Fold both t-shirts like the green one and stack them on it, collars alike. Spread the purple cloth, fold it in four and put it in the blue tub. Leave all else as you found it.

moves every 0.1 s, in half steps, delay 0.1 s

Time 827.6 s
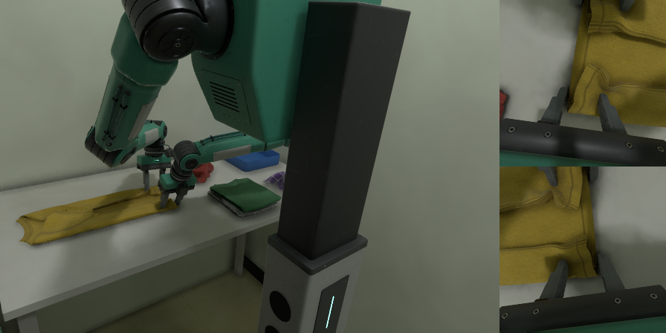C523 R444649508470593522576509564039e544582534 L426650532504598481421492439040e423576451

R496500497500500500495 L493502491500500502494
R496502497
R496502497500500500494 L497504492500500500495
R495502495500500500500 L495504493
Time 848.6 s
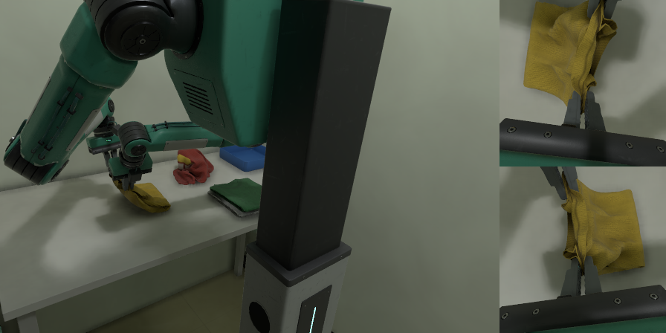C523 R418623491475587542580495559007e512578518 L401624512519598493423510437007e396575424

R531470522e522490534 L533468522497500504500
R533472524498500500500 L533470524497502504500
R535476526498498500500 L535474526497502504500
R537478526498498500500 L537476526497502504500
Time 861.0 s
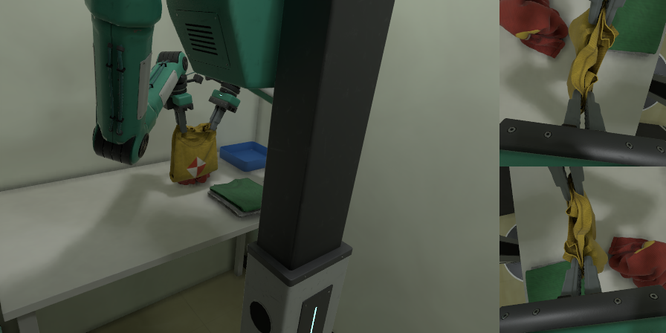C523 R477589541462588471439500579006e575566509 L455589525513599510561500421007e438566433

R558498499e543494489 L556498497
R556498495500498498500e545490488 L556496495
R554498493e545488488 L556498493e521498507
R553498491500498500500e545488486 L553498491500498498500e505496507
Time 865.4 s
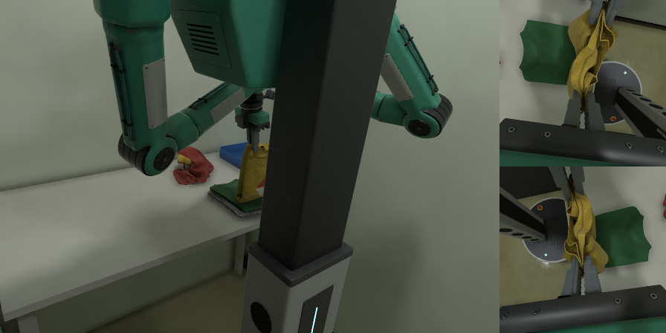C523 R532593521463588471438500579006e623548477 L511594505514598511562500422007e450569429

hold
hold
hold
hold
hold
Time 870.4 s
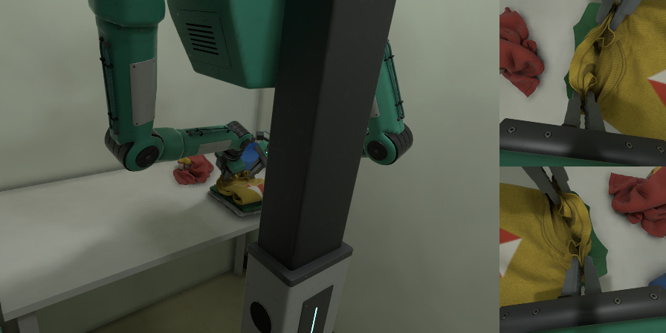C523 R509632545440580508460462583006e597566468 L488632529485589544561543434007e443568431

hold
R500498498
hold
hold
hold
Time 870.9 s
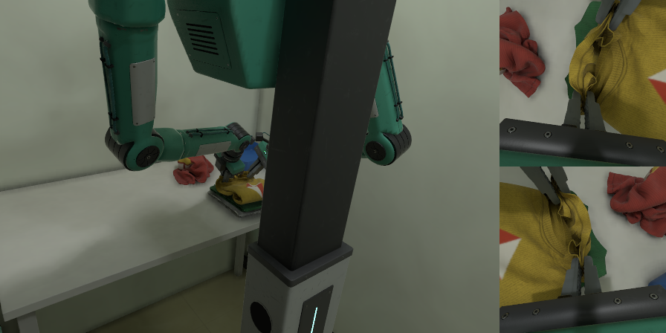C523 R509632546440579508461461583006e596566468 L488633529485588544561543434007e443567431

hold
R500498500
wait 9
R495498495 L498498496 B500499500
R493498493 L493498493 B500496500
R489498489 L489498489 B500493500
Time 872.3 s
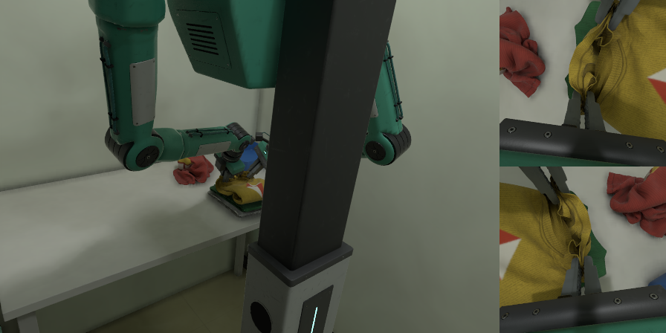C523 R509632546440579508460461583006e596566468 L488633529485588544561543434007e443568431

R486498488 L486500486 B500491500
R482498484 L482500484 B500488500
R477498481 L478498483 B500486500
R477498481 L477498481 B500486500
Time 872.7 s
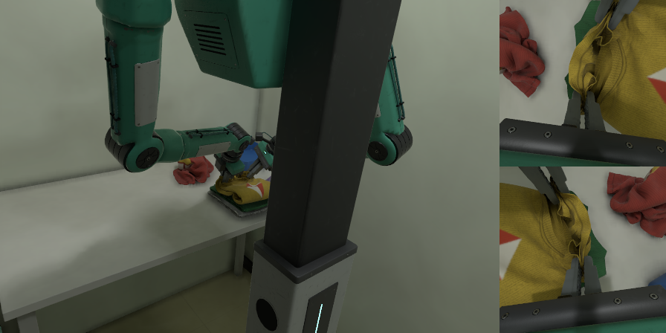C523 R509632546440579508460461583006e598567469 L488633529485588544561543434007e443568430

R477498481 L477498479 B500486500
R477498481e482508488 L477498481 B500486500
R478498483e480508488 L478498483 B500486500
R480498484 L482498484 B500488500
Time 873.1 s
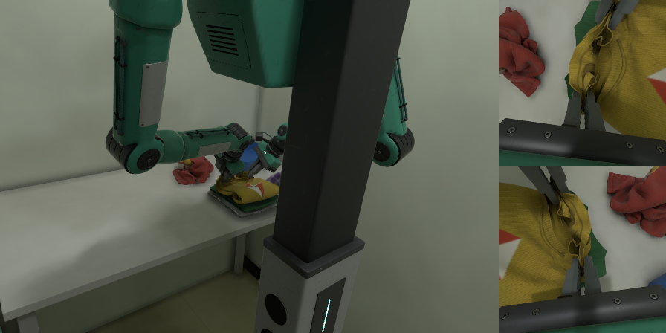C523 R509632546440579508461461583006e600569471 L488632529485588544561544434007e443569430

R484498486 L484500486 B500490500
R489498489 L489498489 B500493500
R493498491 L491498491 B500496500
hold
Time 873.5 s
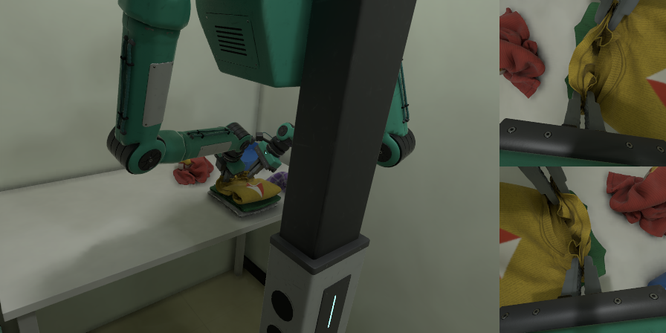C523 R509632546440579508461461583006e602569471 L488633529485588544561544434007e444569430

hold
hold
hold
hold
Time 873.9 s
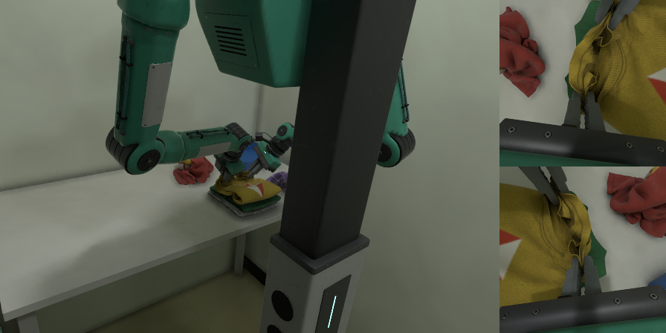C523 R509632546440579509460461583006e602569471 L488633529485588544561543434007e444569430

R500498498
L500498498500500498500
R500498498496498497500 L500498498496502497500
R500498498491494493500 L498498498491502493500
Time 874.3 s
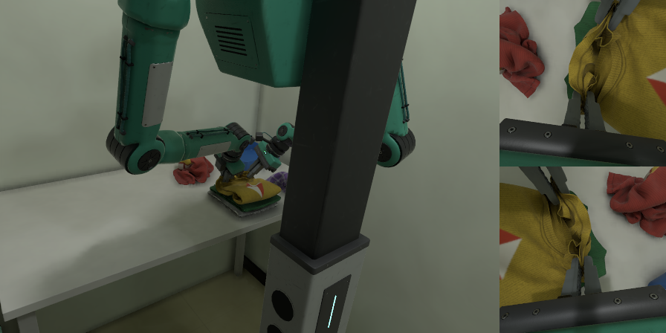C523 R509632546440580508460462583006e602569471 L488633529486589544561542434007e444569430

R500498500489492491500 L498498500487502490500
R498498502486490488500 L498500500482504488500
R498498502484488486500 L498498500482504486500
R500500502482488486500 L498498498480504484500
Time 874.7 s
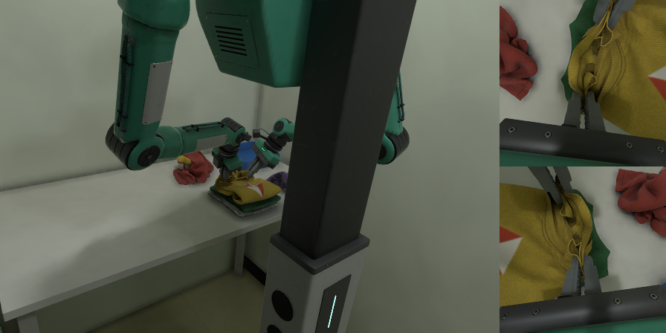C523 R509632546448585495451475583006e600570481 L487633530495595532563528427007e442568434

R500498500480488486500 L496498499480504482500
R498498502482488486500 L496498500480504482500
R498498502482488486500 L498498502480504484500
R498498502482488486500 L498498500480506484500
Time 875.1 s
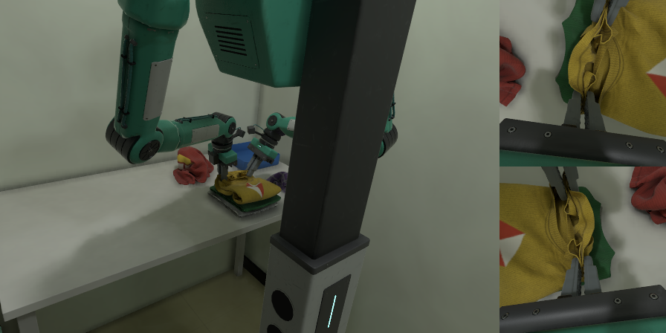C523 R508632547456588481443490582006e597570490 L487633530507598519563511423007e441566437

R498498502482486486500e466502549 L496500500480506484500
R498498502482486486500 L494500501480504484500
R496498502482488486500 L496498500480504484500
R496498502482488484500 L496500500480504484500
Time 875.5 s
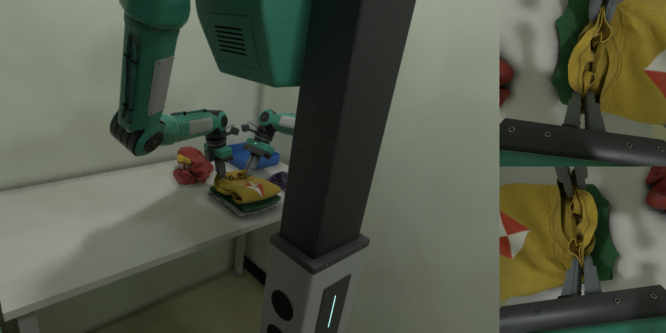C523 R508632548468588465435507576006e591570500 L486633531519598504561491421007e441563443

R498498502482488484500 L494500503480504486500
R497500504482488486500 L494498503480506486500
R497500504482488486500 L494498503480506484500
R496498502482486486500 L496498502480504484500
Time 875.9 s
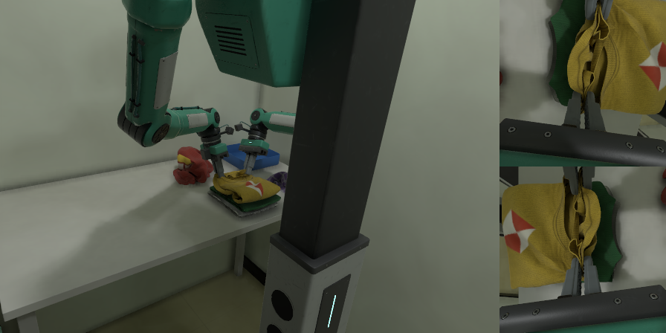C523 R507633549481585450431524568006e584570510 L485633532530595488555473421007e443560450

R496498502484488486500 L494500501480504486500
R496498502486490488500 L494498501484504488500
R498498502489492491500 L496498500487502492500
R500498500493494495500 L496498499491502495500
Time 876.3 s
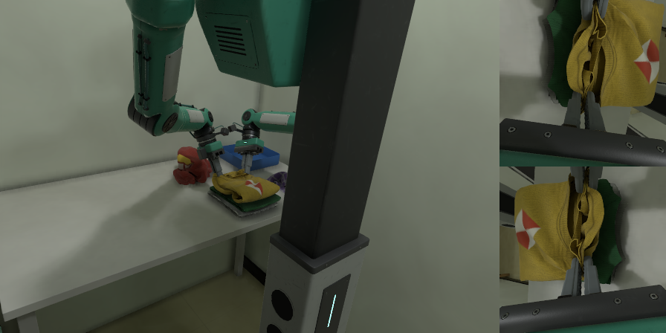C523 R506633551495579439428540557006e574567519 L484633533540588474549456425007e447555460

hold
L498498496500500498500
hold
R500498498
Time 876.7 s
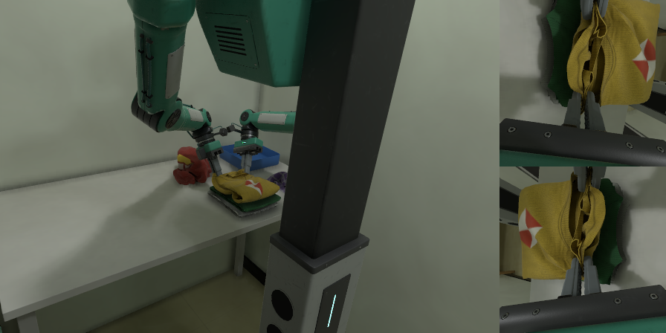C523 R506633551496578438428541556006e573567520 L484633533541587473548454426007e448554461

L500498498
hold
hold
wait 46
R502502498 L500502496
